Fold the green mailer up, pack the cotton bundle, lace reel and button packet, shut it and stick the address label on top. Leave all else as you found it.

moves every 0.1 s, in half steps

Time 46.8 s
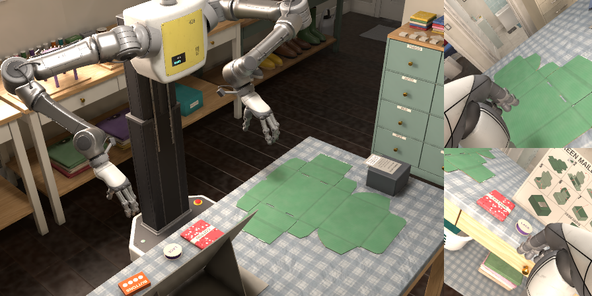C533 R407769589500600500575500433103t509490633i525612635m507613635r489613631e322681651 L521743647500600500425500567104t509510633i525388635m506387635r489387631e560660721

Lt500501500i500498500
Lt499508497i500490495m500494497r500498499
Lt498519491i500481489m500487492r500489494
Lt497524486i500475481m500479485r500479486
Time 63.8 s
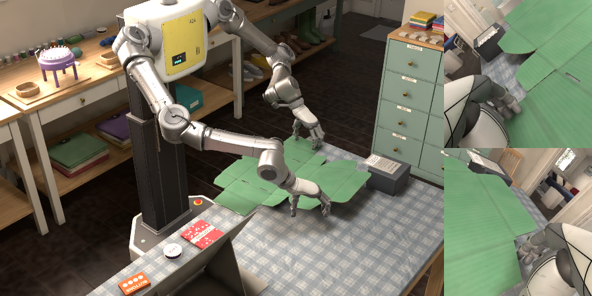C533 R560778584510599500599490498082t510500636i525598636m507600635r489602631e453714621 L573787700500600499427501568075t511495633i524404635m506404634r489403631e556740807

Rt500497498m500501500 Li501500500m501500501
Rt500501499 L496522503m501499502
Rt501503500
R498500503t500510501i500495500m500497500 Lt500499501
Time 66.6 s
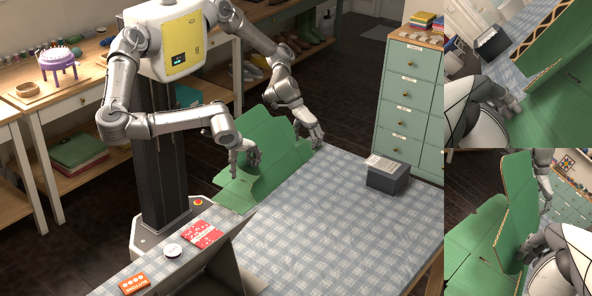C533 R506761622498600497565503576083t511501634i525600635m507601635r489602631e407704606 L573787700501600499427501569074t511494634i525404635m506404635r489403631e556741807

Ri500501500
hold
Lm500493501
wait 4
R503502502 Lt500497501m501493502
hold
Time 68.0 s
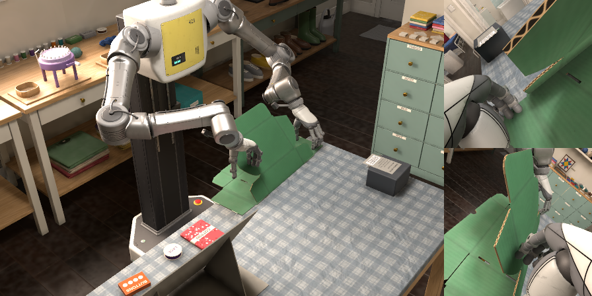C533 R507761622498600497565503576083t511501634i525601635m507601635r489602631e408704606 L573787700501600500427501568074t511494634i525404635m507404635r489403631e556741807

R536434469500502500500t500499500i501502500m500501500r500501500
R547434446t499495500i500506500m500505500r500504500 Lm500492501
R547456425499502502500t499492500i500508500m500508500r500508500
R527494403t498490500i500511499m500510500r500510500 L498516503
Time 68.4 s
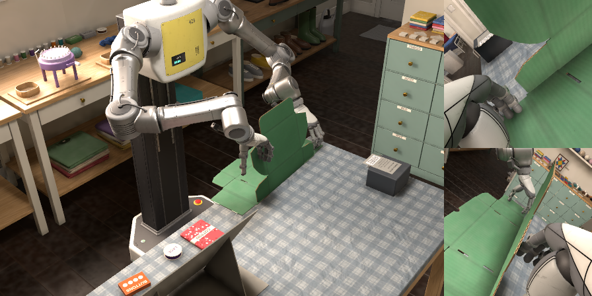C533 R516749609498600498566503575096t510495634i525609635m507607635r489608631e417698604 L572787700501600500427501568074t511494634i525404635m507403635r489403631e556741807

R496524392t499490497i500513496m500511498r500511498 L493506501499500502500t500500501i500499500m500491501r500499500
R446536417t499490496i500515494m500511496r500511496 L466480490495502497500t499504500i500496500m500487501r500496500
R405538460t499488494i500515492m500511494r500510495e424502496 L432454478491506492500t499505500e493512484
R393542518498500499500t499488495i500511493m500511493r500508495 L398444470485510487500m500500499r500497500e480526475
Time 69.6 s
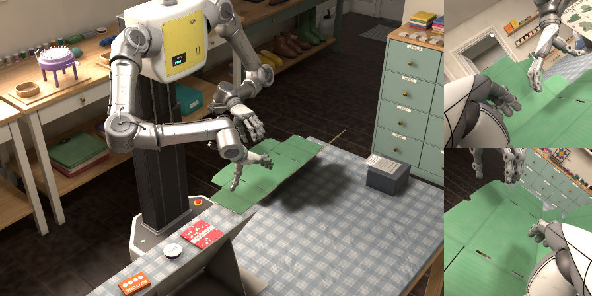C533 R511776626497600499570503571103t506461615i525642612m507643613r488642609e411713609 L516772685528584453455555570083t511498634i525400635m506399635r489399631e532760802

R529544530 L417526504464522478500e475506532
R512544511 L453544499477516487500e493502517
R504540505 L488558493e503500504
R500524500 L510564490e507498495
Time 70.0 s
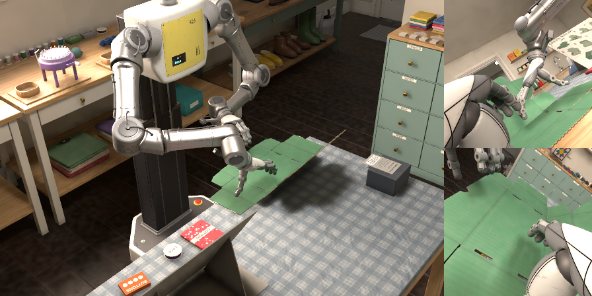C533 R515786629498600499571502571103t506461615i525643612m507643613r488643608e415719612 L506781684531571436469571563083t511498634i525400635m506399635r489399631e528762806

R499508502 L514560492
L508538498
L502512501
hold
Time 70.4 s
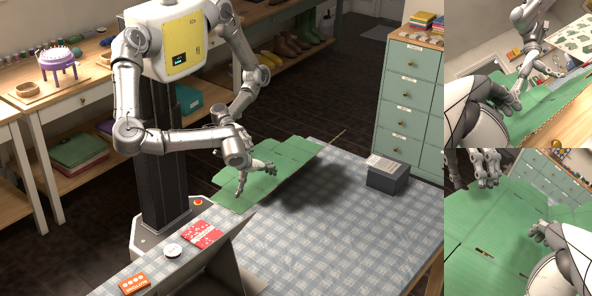C533 R515787629498600499571502571103t506461615i525643612m507643613r488643608e415719612 L507788683531571436469571563083t511498634i525400635m506399635r489399631e529762805

hold
R499498502
hold
R498496503
R496496503
hold
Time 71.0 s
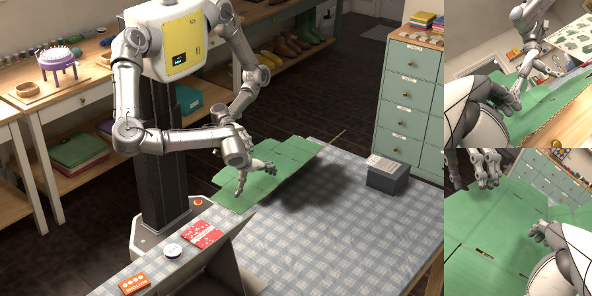C533 R515787630498600499571502571103t506461615i525643612m507643613r488643608e415719612 L507788683531571436469571564083t511498634i525400635m506399635r489399631e529762805

hold
hold
R498514503500502500500 L510500494
R497530505 L519500487
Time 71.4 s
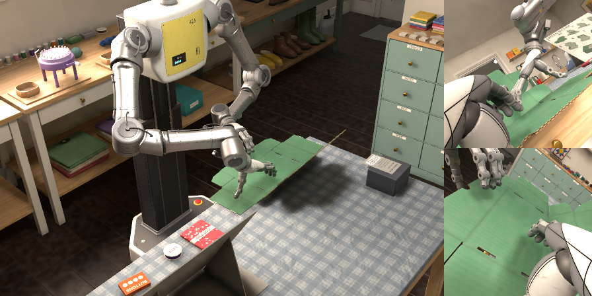C533 R515789630498600499571502570103t506461615i525643612m507643613r488643608e414720612 L509788681531571436469571564083t511498634i525400635m506399635r489399631e529762805

R494540506498502499500 L523500483
R495536504498502499500 L525498484
R495522504500502500500 L524496486
L521494487
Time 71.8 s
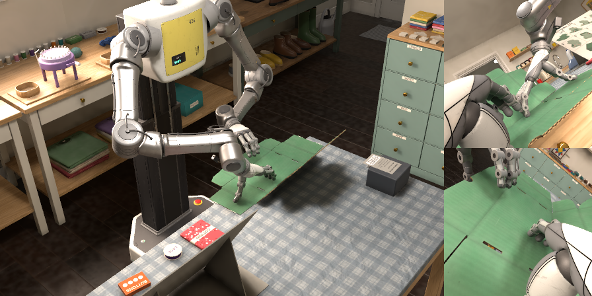C533 R515793630500600499572501569103t506460614i525643612m507644611r488643608e414722614 L513788678531571436469571564083t511498634i525400635m506399635r489399631e531761803

L514478492500502500500e521490491
Rm499498502 L507458495502504501500e525488493
Ri499499500m499498503 L510446487518502508500e527490481
L517444478537500516500t500498500e533488454
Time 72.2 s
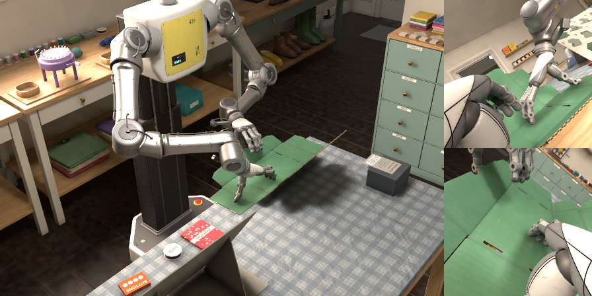C533 R515793630500600498572501569103t506460614i524643611m506644610r488643608e414723614 L516780676527577442467563570087t510502634i525400635m506399635r489399631e536759800

Rm500498504 L528452470549496523500e541480422
Rm501497504 L539462467553490525500t501495500e544474401
L549474466553484528500t501494500e543468391
Ri501499500m502497504 L555486464552482527500t501494500e536464394
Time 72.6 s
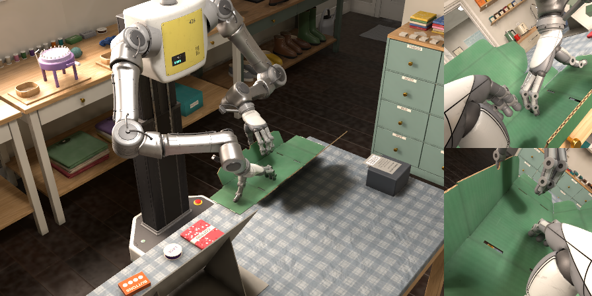C533 R515793630500600499573501569103t506460614i524643611m505644611r488643608e414723614 L525774670512596477451526583084t510500633i525400635m506399635r489399631e544754782

Rm502496504 L551494471544484525500t501495501e528466413
Ri501499501 L540500479533488523500
Rm503496505 L517510498522492531500t501495501
Ri500500501m503495505 L496518516511494541500
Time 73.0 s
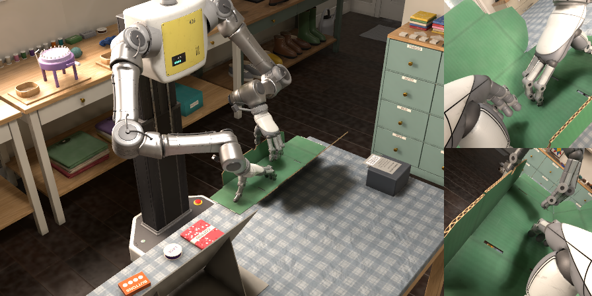C533 R515793630500600499573501568103t506460614i525642612m505644611r488643608e414723614 L529776668492600498443497582083t511499634i525400635m506399635r489399631e548749770

L485522526506494547500
L485526526506494547500
Rm504494505 L490530517504496534500
R492516502 L495532509501498519500
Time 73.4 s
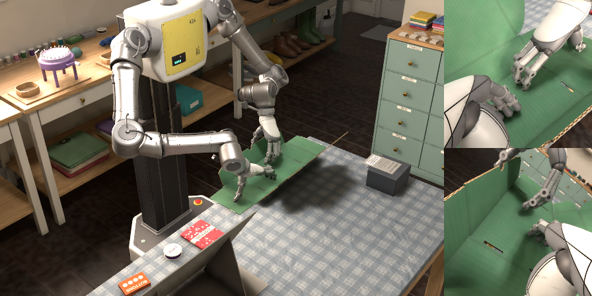C533 R515793630500600499573501568103t506460614i525642612m505644612r488643608e414723614 L525780672465594501444478580083t511499634i525400635m506399635r489399631e546752776

R492504502 L500534504t500498500
R493488501t500501501i500498502m503494505r500498502 L503536502t501495501
R490464494498500503500t500504503i500495506m501492506r500495505 L502526501t501494501
R483444481t501507505i500491508m499492506r500491508 Lt501494501
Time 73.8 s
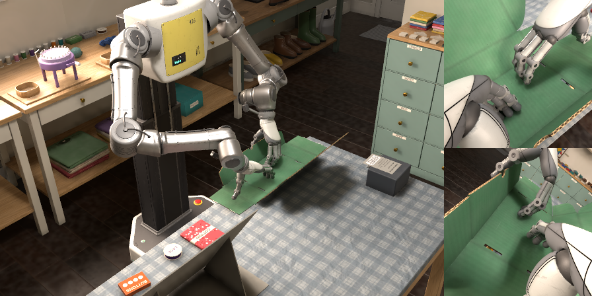C533 R513787629499600498573502568103t506463616i525639616m507638617r488640612e413721613 L525783672465594500444479580084t510501633i525400635m507400635r490402631e545753778

R459450454499502502500t501508508i500489509m499492507r500490509 Lt501493501r499496501
R437468428501504503500t501511509i500491507m499491508r500489509 Lr498496501
R424478414500506504500t501507506m500495504r500495504 Lt501493501r498495501
R425482412498506503500i500496504m500495504r500495504 Lt501493501
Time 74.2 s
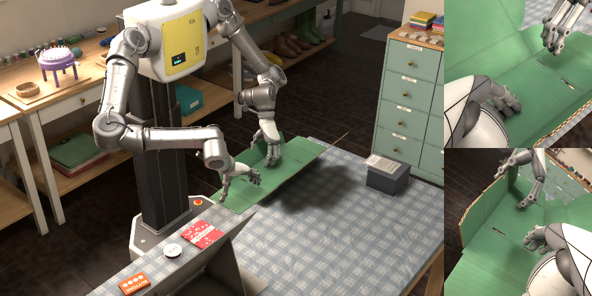C533 R499781614497600497575504566103t507474625i525629624m507629625r489629621e402713609 L525783672465594500444479580084t510500633i525400635m507400635r489401631e545753778

R443486410498506503500i500497503 Lt501492501r498494501
R467492412499506502500t500501500 L501520503m500498500
R510498414 Lr498494501
R551502418t500502500 Lr497493501
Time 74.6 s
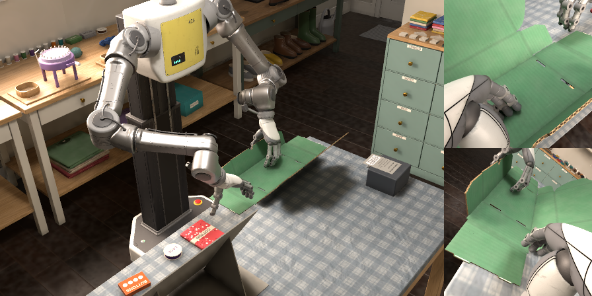C533 R496779595497600498577504564103t507475627i525626627m507626627r489627623e399709608 L525783672466594500444480580083t511498633i525400635m507399635r489401631e545753778

R575504420t500501500 Lm500500501
R581504426t499501501i500497501m500498501 Lt501494502m500501500r497492500
R578502452t500500499i500499500m499500500e613494506 Lr497491500
R573502484t500501500m500500499 Lr497490500
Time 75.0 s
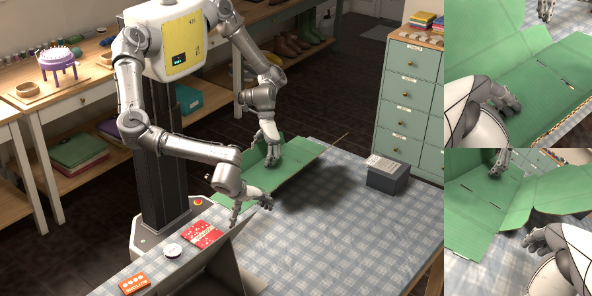C533 R510780582497600498577504564103t507477627i525624628m507625628r489627623e422710609 L525783672465594499444480580083t510499634i525400635m507399635r489402631e545753778

R567504524t500500499i500502499m500501499 Lt501493501r497489500
R557506550 Lt500497500i499502500r498493500
R535504540497500501500 Lt500495500i499504500m500502500r499500500
R514500517 Lt500492501i499507501m500503500r499503500
